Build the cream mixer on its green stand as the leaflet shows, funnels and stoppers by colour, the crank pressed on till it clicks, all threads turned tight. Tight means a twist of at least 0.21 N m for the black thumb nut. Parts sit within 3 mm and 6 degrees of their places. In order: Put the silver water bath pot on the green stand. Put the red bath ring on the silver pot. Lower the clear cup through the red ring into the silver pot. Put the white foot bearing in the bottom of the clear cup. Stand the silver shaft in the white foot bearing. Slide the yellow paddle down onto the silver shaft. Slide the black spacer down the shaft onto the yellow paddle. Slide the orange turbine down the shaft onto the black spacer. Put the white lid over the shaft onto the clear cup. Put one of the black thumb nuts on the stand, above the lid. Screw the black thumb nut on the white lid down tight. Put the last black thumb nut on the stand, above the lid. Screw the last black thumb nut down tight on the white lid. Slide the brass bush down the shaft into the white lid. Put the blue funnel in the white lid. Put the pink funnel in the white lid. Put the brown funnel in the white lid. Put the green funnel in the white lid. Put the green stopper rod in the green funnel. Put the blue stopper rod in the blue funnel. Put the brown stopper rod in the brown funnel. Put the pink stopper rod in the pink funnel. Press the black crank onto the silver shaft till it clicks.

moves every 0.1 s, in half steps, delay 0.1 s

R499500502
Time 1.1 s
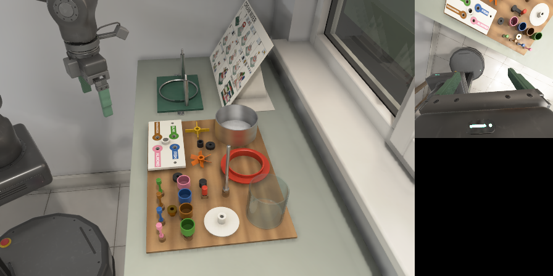C542 R437621417500600500560500420110e352532439

B500499496
B502497485
B504495470
R500500500 B505493456
B506490445
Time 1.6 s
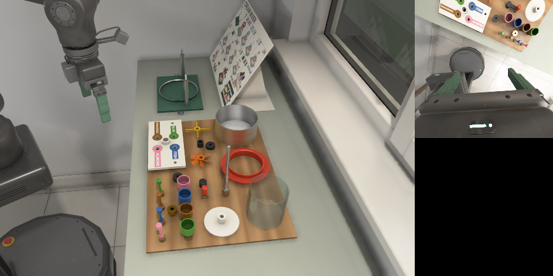C542 R438621411500600500555500416110e354532437

B507488435
B508488429
B508487426
B508487427
B507488431
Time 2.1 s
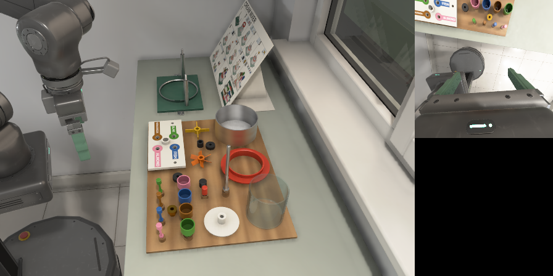C542 R436621381500600500532500405110e361532429

B507489438
B506491447
B505493459
B503496473
B501498488
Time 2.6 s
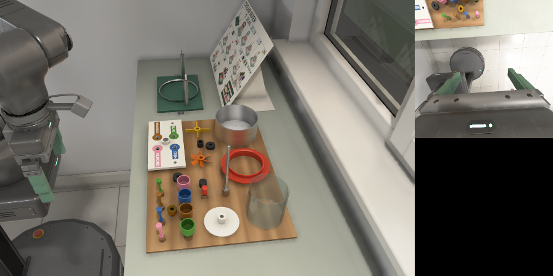C542 R430621359500600500512500401110e366532419

hold
hold
hold
hold
R509494510
R520490521
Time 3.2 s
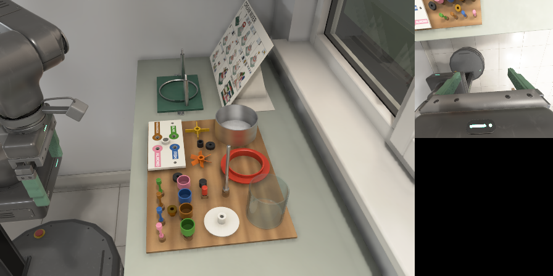C542 R429621358500600500511500401110e366532419

R539496542500502500500
R557508562500504500460
R569518574500504500460
R574522578500506500460
R575524576501506498500
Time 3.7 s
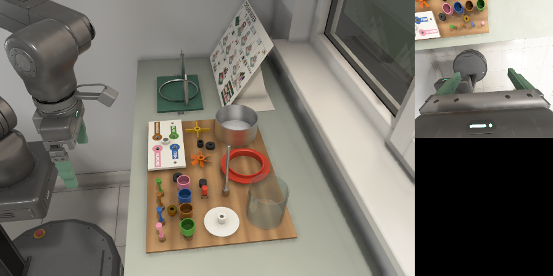C542 R441622370499600500509500400110e369532419

R574524578501506498460
R574526578501506498460
R574528578501508498462
R573528575501508498500
R573528575501508498500
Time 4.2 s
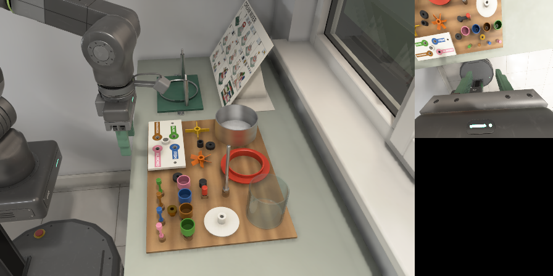C542 R461629390500600499503500400042e381534420

R573530575502506501500
R571530574502506501500
R571532574501508498500
R571532574501508498500
R571532574501508498500
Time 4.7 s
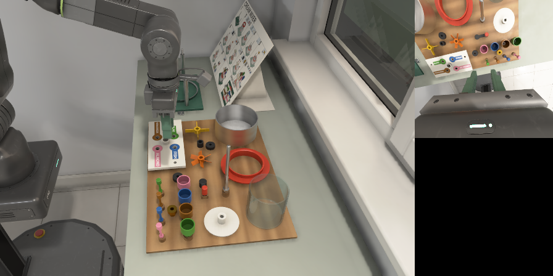C542 R480637411499600500496500400032e398539425

R571532574501506498500
R569534574501506498500
R567536573501506498500
R568538571501506498500
R568540571500506500500
